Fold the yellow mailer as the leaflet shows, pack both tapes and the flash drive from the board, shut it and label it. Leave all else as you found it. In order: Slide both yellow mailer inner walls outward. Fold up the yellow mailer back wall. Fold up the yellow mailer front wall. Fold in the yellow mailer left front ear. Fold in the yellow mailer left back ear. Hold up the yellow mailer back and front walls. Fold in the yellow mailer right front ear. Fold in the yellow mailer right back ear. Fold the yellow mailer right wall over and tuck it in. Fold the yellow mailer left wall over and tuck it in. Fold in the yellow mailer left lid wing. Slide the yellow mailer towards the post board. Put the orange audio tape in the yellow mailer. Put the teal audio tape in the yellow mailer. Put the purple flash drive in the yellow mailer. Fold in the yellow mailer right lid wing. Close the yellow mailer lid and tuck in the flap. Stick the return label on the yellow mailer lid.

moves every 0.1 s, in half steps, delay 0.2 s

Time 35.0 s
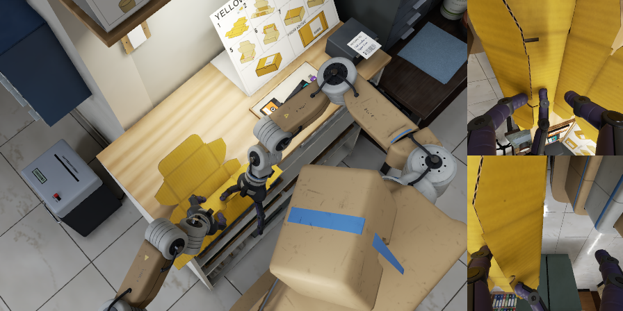C565 R480830354470588463570494429126t500426646i500574647e543744406 L460821354513583554429470564044t500533646i500472646e418767276

Rt500519505 L526488442503504486500i500498501e478498452
L514482417519504485500t500496500i500495501
R514520493491498485500 L507488401527504482500t500499500i500500501
Rt500518505 L502498396529504482500t500495499i500509499
L498508396531502482500t500490498i500518496
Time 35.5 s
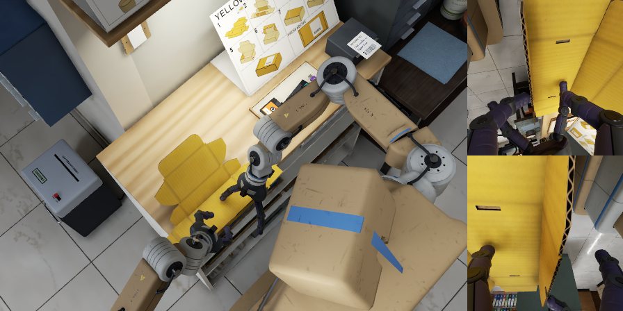C565 R480830354470588463571494429126t500425646i500574647e543744406 L465818338524577559428474564040t500529646i500472646e413769257

Rt500518505 L494512400531502484500t500498500i500502500
L493506436521502490500i500494501
L496500474512500495500
Lt500502501i500494501
hold
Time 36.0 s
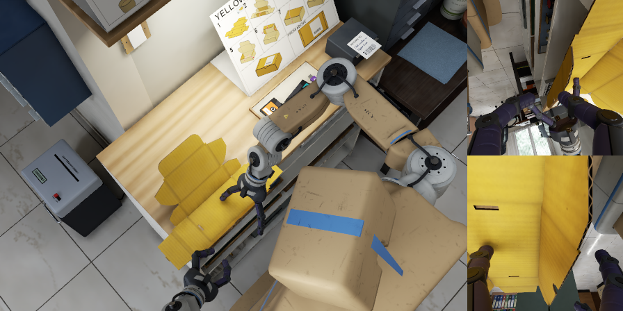C565 R480830354471588463571494429126t500424646i500574647e543744406 L464819320532562572425470559033t500526645i500476646e418768219

L502502500
Rt500518505 L498534496
L492566497
L477556512
Rt500517505 L463518535500500502500
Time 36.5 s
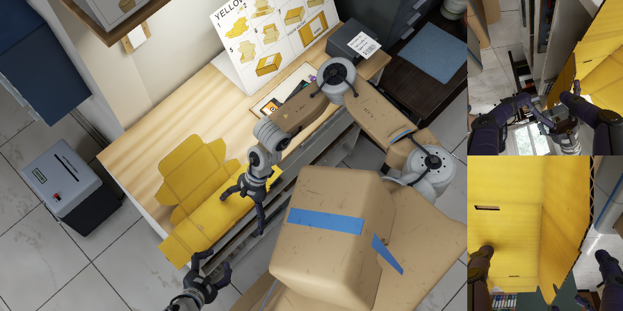C565 R480830354471588463571494429126t500425646i500574647e543744406 L463826319533561572425470559036t500527646i500474646e420770218

R512520495 L466492549
L476486552
L494486549
L508488548t500501500
L521492545t500497499i500505499
